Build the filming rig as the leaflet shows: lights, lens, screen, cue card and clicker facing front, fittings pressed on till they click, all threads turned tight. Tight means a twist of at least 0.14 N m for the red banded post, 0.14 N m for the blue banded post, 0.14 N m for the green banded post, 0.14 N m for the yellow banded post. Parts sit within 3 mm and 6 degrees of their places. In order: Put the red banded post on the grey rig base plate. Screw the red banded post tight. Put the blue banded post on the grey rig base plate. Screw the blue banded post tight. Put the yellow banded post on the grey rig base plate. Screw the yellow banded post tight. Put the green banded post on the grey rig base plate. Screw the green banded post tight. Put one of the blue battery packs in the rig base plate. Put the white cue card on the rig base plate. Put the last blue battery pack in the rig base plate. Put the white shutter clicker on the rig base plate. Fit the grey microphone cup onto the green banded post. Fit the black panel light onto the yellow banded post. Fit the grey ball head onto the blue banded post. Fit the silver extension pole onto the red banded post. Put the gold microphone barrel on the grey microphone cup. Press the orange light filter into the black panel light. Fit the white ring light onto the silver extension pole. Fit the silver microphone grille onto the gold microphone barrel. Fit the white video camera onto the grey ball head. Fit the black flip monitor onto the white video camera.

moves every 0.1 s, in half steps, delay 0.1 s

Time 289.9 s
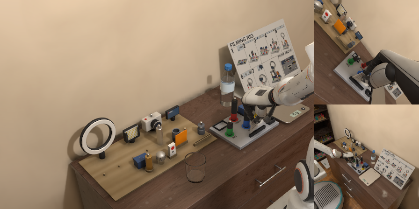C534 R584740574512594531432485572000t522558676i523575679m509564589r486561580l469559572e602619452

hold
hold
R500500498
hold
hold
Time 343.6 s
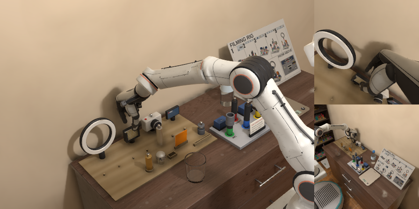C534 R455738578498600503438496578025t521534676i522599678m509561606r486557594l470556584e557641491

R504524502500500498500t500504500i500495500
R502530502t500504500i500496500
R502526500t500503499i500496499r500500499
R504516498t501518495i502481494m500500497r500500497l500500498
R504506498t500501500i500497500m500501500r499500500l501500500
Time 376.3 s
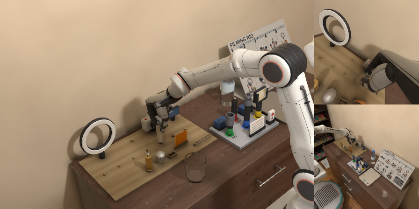C534 R487738572500600500438500578007t522547676i522588678m510562590r486558581l469558573e576628482

R581444532500508500500
R595450539500510500500r499502499
R597458538500508498500
R600460540500508498500
R602462540500510498500
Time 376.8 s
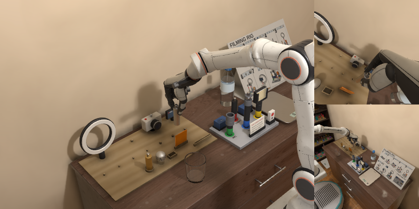C534 R508724581499600501443499582008t522547676i522588678m509564589r485561579l469559572e587624476

R601462538500510498500
R599462538500508498500
R599462538500508498500
R600462540500510498500
R602464540500510498500
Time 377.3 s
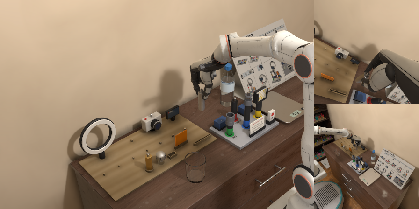C534 R534714591499600500450499586008t522547676i522588678m509564589r485561579l469559572e595622473

R599466538500510498500
R600468540500510498500
R593478537500508498500
R579498532500506498500
R558518523500506498500
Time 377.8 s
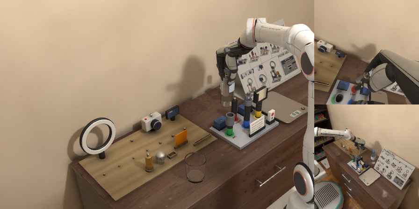C534 R561706601499600500457500591008t522547676i522588678m509564589r485561579l469559572e599622474

R529526510
R510524501
R500512498
hold
hold
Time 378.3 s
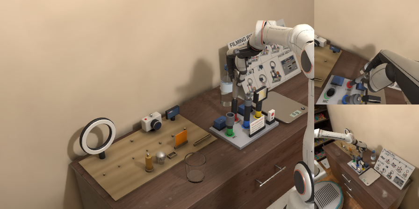C534 R569711604500600500460500592008t522547676i522588678m509564589r485561579l469559572e599622476

hold
hold
R500500498
R498500498
hold
hold
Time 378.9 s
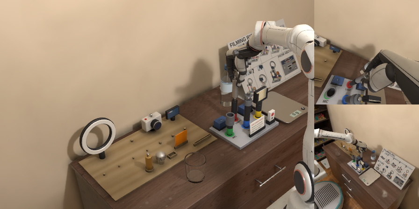C534 R569711604500600500460500592008t522547676i522588678m509564589r485561579l469559572e599622476

hold
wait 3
R502502496502500502500
R504506496
R504508498
R500506500
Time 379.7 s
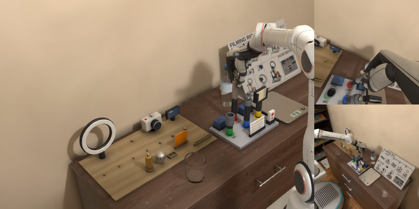C534 R569712604499600501460499592008t522547676i522588678m509564589r485561579l469559572e599622476

R500506498
R500504498
R502504498
R500504498
hold
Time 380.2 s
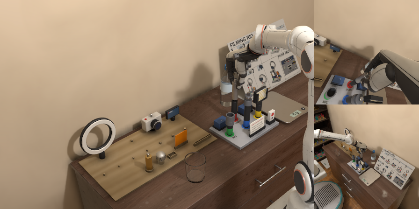C534 R569714604499600501460499592008t522547676i522588678m509564589r485561579l469559572e599622476

Rt501519494
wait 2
Rt502530489i505470488r500500501
R502498498t503537485i507463484
R502506498t504539484i507462483r500501500
R502514498
R500520500r500500499
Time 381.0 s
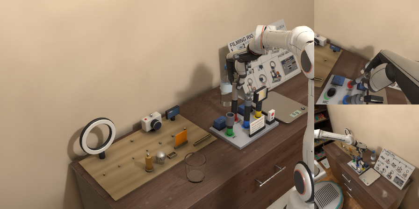C534 R569715604499600501460499592007t521547676i522588678m509564589r486561580l469559573e599622477

R500522500
R502528498
R502534496
hold
R500532498
